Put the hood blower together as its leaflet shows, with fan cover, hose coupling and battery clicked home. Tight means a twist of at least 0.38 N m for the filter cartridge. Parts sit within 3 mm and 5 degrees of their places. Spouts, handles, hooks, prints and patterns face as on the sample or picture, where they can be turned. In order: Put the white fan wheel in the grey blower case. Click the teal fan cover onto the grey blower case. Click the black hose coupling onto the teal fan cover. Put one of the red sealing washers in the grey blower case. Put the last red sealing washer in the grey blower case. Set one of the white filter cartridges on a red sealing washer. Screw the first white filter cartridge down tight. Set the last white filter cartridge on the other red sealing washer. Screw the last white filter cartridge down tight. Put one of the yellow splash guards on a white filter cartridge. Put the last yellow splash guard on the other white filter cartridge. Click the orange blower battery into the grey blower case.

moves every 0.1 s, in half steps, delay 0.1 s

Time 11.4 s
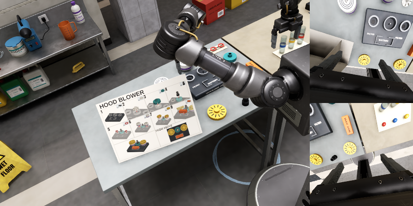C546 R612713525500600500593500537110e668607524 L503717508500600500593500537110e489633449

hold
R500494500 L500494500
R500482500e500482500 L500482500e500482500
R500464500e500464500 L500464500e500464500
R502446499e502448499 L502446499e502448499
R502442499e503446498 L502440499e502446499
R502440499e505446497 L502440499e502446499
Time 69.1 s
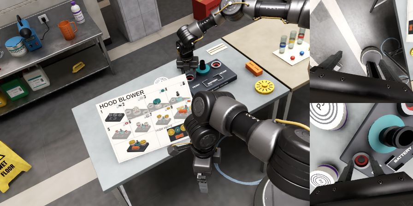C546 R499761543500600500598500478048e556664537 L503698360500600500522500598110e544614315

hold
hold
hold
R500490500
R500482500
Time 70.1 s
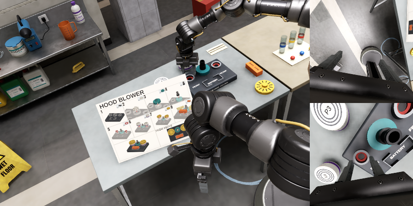C546 R499755543500600500598501478048e557660538 L503698360500600500522500598110e544614315

B509500500
B523500500
B539500500
B550500500
B554500500
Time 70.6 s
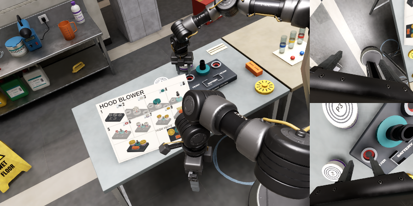C546 R490754545499600500598501478048e549660540 L494697362499600500522500598110e536614317

B552500500
B542500500
B527500500
hold
hold
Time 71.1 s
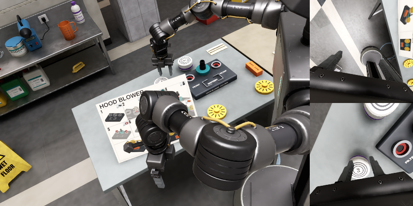C546 R467756550500600500598500478048e526660545 L471698367501600500522500598110e514614322

hold
hold
hold
hold
hold
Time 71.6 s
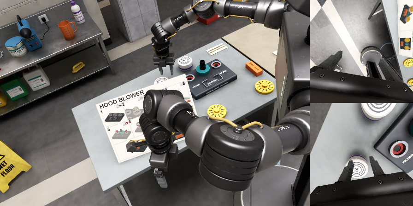C546 R468755549500600500598500478048e526660545 L473698367500600500522500598110e514614322

hold
R504496499500500500500
R503498501
hold
R497502499500500500540
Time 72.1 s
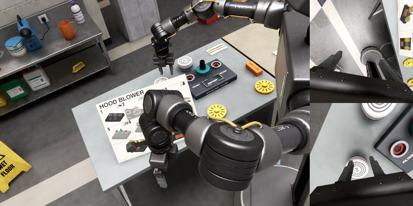C546 R469755549500600500598500478048e526660544 L473697367500600500522500598110e513614322

R492490491500500500540
R484476479500500500540e488500482
R468466463500500500540
R455468451500500500532
R459488453
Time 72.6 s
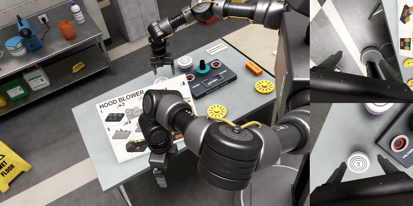C546 R465751545500600500598500478099e524660541 L473697367500600500522500598110e513614322

R476514471
R492526491
R498518501
hold
hold
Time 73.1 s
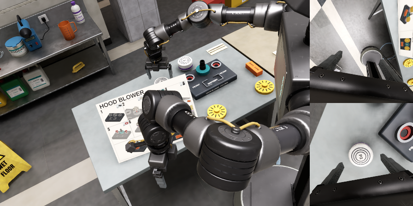C546 R460753540500600500598500478110e519663532 L473698367500600500522500598110e513614322

hold
hold
hold
R499514503
R499530503
